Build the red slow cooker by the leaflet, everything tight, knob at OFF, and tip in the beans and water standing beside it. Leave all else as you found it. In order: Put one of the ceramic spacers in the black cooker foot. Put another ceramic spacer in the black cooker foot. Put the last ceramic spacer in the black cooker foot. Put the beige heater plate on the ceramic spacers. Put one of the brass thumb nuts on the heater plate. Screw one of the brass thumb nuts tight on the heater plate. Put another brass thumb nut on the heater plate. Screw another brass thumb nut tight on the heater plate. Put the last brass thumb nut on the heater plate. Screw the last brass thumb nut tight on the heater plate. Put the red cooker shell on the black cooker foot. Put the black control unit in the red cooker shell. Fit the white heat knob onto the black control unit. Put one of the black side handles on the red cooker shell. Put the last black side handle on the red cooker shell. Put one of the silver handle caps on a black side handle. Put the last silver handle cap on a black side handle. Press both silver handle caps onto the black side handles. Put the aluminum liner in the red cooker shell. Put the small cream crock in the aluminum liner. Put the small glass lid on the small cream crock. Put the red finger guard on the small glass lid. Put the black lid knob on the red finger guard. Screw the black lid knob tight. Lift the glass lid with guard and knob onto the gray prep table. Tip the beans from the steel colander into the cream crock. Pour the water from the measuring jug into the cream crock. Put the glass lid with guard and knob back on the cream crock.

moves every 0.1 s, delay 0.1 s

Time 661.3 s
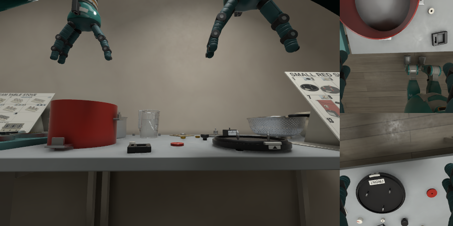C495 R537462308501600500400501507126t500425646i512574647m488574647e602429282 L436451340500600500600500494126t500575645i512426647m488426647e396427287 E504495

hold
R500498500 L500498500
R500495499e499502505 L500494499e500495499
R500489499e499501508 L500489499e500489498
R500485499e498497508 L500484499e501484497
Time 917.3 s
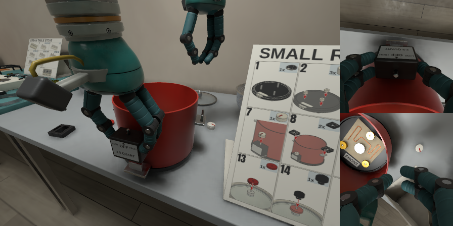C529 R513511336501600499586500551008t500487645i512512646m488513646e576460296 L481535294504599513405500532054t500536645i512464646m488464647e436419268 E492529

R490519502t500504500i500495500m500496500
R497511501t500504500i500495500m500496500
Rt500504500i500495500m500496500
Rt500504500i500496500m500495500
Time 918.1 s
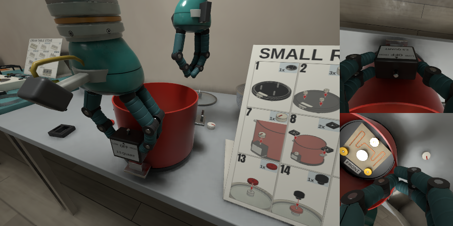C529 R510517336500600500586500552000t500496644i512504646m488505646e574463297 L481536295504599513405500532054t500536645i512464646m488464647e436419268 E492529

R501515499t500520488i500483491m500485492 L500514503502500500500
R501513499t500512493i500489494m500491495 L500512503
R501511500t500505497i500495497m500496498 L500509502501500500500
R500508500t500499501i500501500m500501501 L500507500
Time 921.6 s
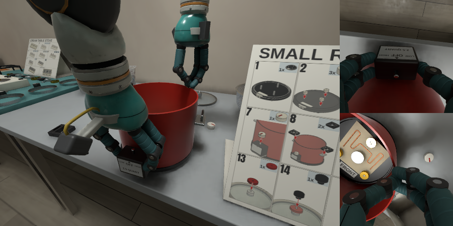C529 R511524336500600500586500552000t500499643i512502645m488503645e575466297 L481548296504599515405499532055t500536645i512464646m488464646e438429274 E492529

Lt500503500i500496500m500496500
Lt500508500i500492500m500493500
Lt500507501i500494501m500494501
L500500500
hold
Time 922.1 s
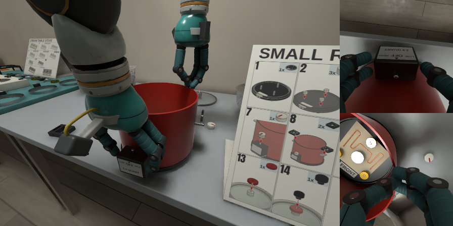C529 R511524336500600500586500552000t500499643i512502645m488503645e575466297 L481549296504599515405499532070t500544645i512457646m488457646e439429274 E492529

hold
hold
R500492500 L500491500
R501481500t500522485i500481489m500482489 L500481500
R507468499t500512492i500491494m500492494 L500469500
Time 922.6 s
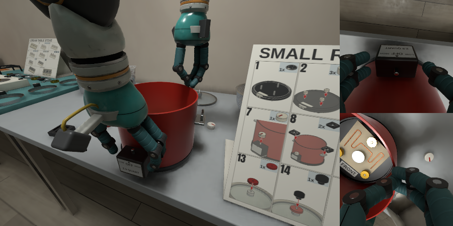C529 R510522335500600499585500552000t500498643i512502645m488502645e575466297 L481546296504599515405499532072t500545646i512456647m488456647e438428273 E492529

R515460497t500489500i500512500m500512500 L500461499
R526460494t500473503i500524502m500522502 L501455499
R535461493t500474504i500520502 L501452500
R541463492t500480503i500518502m500518502 L501451500
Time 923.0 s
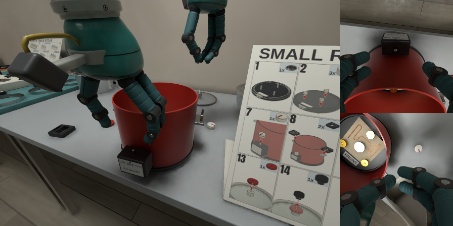C529 R521504334500600500586500552022t500480644i512519646m488518646e584457294 L481526296504599516405499532072t500545646i512456647m488456647e429416265 E492529

R544465491 L501450499
R547471489 L500451499
R550478489m500502500e538487478 L500452500
R553489489e540491474 L501455501
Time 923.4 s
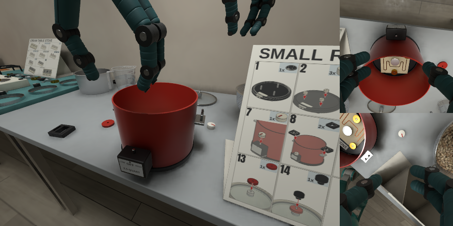C529 R538492330500600501586500552039t500471645i512527647m488528646e596452288 L481507296504599516405499532072t500545646i512456647m488456647e424410258 E492529

R555496488 L501459501t500496500i500504500m500504500
R556501487 L501469500t500488500i500512500m500512500
R555502488 L500480500t500488500i500512500m500512500
R549504490 L500490500t500488500i500512500m500512500
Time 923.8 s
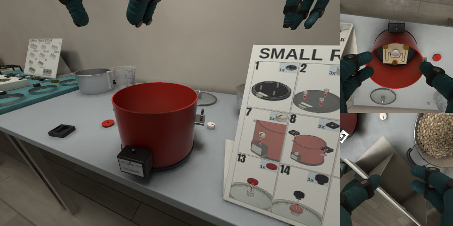C529 R562490325500600500586500552040t500471645i512527647m488528646e613449276 L481491296504599516405499532059t500538646i512463647m488463647e420405252 E492529

R540505491 Lt500496499i500503499m500503499
R530505493 Lt500486497i500511498m500511498
R520503496 Lt500495499i500503499m500503499
R510502498 Lt500486497i500511498m500511498
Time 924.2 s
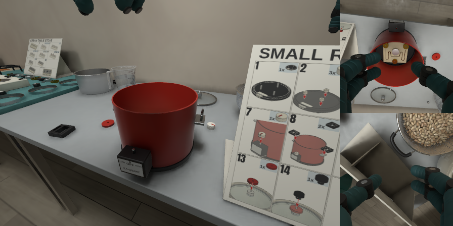C529 R577492321500600500586500552040t500471645i512527647m488528646e623449265 L481489296504599515405499532036t500526644i512473646m488473646e419404251 E492529

R503501500500500500500 Lt500504501i500498501m500498501
hold
Lt500508502
R500500500 B501500499
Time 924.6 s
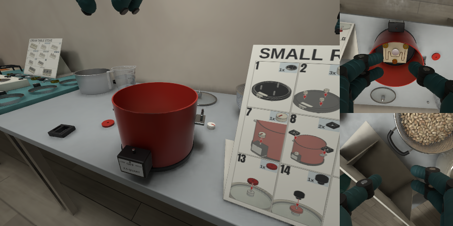C529 R579492321500600500585500552040t500471645i512527647m488528646e624449263 L481489296504599515405499532036t500527645i512474646m488474646e419404251 E492529

B503501492
B508502479
B514503464
B520504451
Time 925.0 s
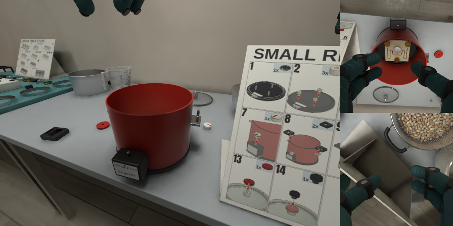C529 R579492321500600500585500552040t500471645i512527647m488528646e624449263 L481489296504599516405499532039t500529645i512472646m488473646e419404251 E492529

B524504440
B527504433
B528505428
B529505427
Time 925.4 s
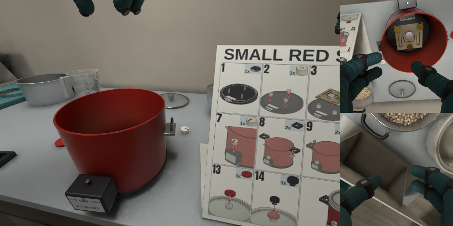C529 R579492321500600500585500552040t500471645i512527647m488528646e624449263 L481489296504599515405499532039t500529645i512472646m488473646e419404251 E492529

B528505429
B526504435
B522504443
B518503454
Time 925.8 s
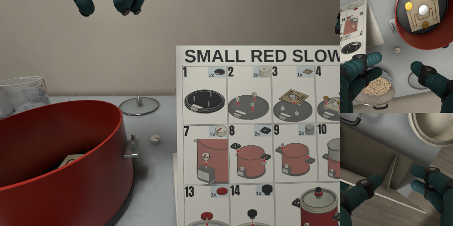C529 R579492321500600500585500552040t500471645i512527647m488528646e623449264 L481489296504599515405499532039t500529645i512472646m488473646e419404248 E492529

B512502468
B507501482
hold
hold
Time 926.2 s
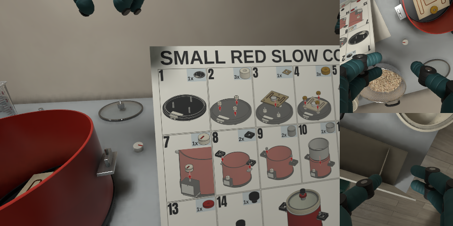C529 R579493321500600500585500552040t500471645i512527647m488528646e624449263 L481489296504599515405499532039t500529645i512472646m488473646e419404250 E492529

hold
hold
hold
L500491501
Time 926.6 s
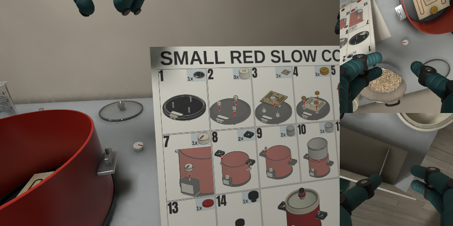C529 R579493321500600500585500552040t500471645i512527647m488528646e624449263 L481489296504599515405499532039t500529645i512472646m488473646e419404251 E492529

L500483502500501500500
L499485510500507501500
L497496520499513502500
L495515529498518503500
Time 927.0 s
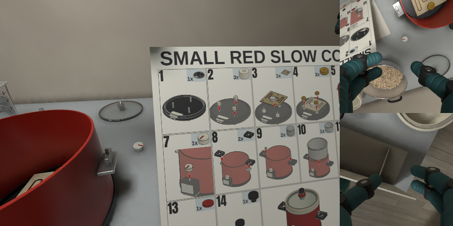C529 R579492321500600500585500552040t500471645i512527647m488528646e624449263 L481484299504599515408498538039t500529645i512472646m488473646e419404250 E492529

L495531534498522504500
L495542532498525504500
L496547528498527503500
L497552520498527503500
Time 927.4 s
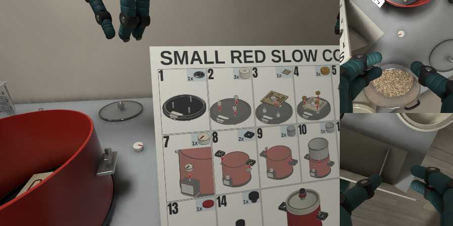C529 R579493321500600500585500552040t500471645i512527647m488528646e624449263 L479498312503599510425495566039t500529645i512472646m488473646e420415261 E492529

L498555513498527503500
L499557509498527503500e508534520
L499556509497526502500e508535518
L499556509497526502500
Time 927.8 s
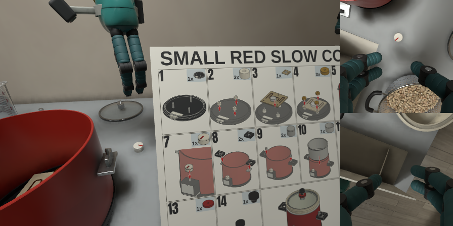C529 R579493321500600500585500552040t500471645i512527647m488528646e624449263 L478525318501600504462496592039t500529645i512472646m488473646e424435273 E492529

L498556508498526501500
L499550507498524501500
L499542506498520501500
L500531504499513500500
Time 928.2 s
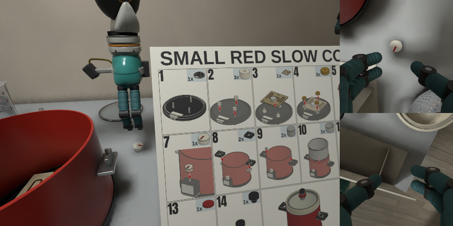C529 R579493321500600500585500552040t500471645i512527647m488528646e624449263 L477545320500600500492500600039t500529645i512472646m488473646e426448278 E492529

L500521502
L500511500501501500500
L500504500
hold
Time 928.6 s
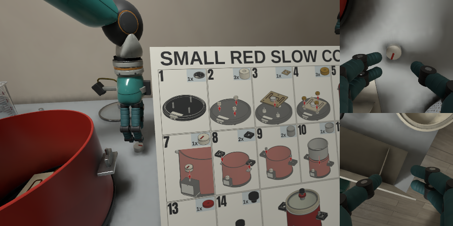C529 R579493321500600500585500552040t500471645i512527647m488528646e624449263 L477553321500600500500500600039t500529645i512472646m488473646e428456280 E492529

hold
L498507499500501500500
L497514499499502500500
L497519499499502500500
L498519500500502500500
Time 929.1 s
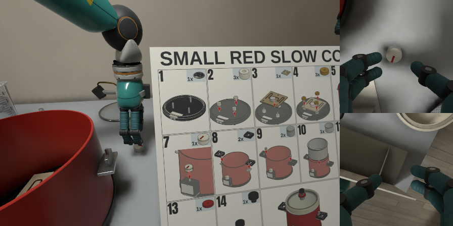C529 R579493321500600500585500552040t500471645i512527647m488528646e624449263 L476555321500600500502500600039t500529645i512472646m488473646e428458280 E492529

L499518500
L500515500
L500510500
L500506500
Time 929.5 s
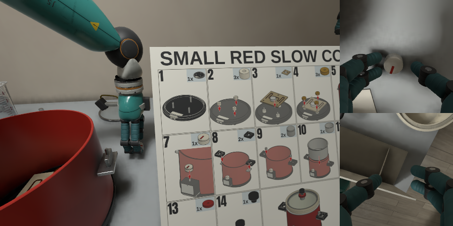C529 R579493321500600500585500552040t500471645i512527647m488528646e624449263 L476563321500600500503500600039t500529645i512472646m488473646e429463281 E492529

L500503500
hold
hold
L500499499
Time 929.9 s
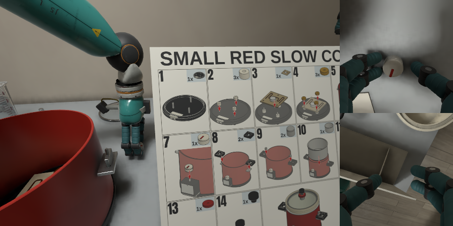C529 R579493321500600500585500552040t500471645i512527647m488528646e624449263 L476564321500600500503500600039t500529645i512472646m488473646e429464281 E492529

L500498499t500497500i500504500m500504500
Lt500492500i500507500m500507500
Lt500490497i500507498m500507498
Lt500498500i500502500m500502500
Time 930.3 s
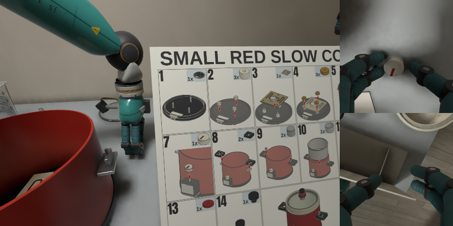C529 R579493321500600500585500552040t500471645i512527647m488528646e624449263 L476564321500600500503500600030t500524645i512477646m488477646e429463281 E492529

Lt500497501i500504501m500504501
Li500502501m500502501
Lt500497501i500504501m500504501
Lt500492497i500506498m500506498
